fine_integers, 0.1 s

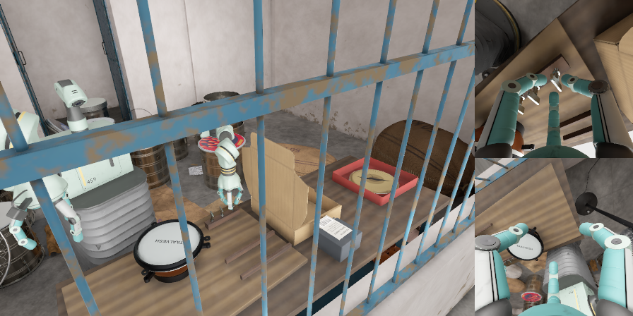R 560 -275 406, 0 0 -100, -94 -34 -1, 91, tips 0 -54 146, 47 27 147, -47 26 147. L 489 331 89, 0 0 -100, 34 94 0, 29, tips 0 23 147, 19 -11 146, -19 -11 146. Base. Camera 1201 -371 822, -61 65 -46, 75 66 -6
56003,-27527,40555,-25710,17948,-17,9138,0,-5365,14646,4654,2659,14685,-4687,2644,14660,48863,33108,8901,-5449,-30928,-10,2853,0,2254,14680,1921,-1084,14621,-1930,-1099,14612,0,0,0

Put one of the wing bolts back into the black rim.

55982,-27543,40567,-25701,17939,-7,9173,0,-5382,14646,4700,2662,14684,-4670,2617,14661,48831,33105,8640,-5450,-30932,-10,2479,0,1754,14681,1621,-984,14721,-1630,-999,14712,-4,0,2
